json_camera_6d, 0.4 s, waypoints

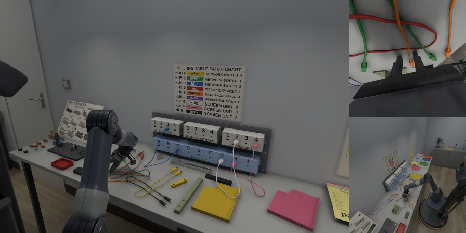R -350 298 1161, -51 78 37, -23 29 -93, 30. Base. Camera 640, -1 -96 -29
{"arm": {"position": [-0.350, 0.298, 1.161], "rotation": [0.828, 0.560, -0.030, -0.231, 0.292, -0.928], "gripper": 0.030}, "base": [0.000, 0.000, 0.000]}

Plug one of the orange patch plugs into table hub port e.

{"arm": {"position": [-0.395, 0.296, 1.169], "rotation": [0.818, 0.572, -0.057, -0.266, 0.289, -0.920], "gripper": 0.030}, "base": [0.000, 0.000, 0.000]}
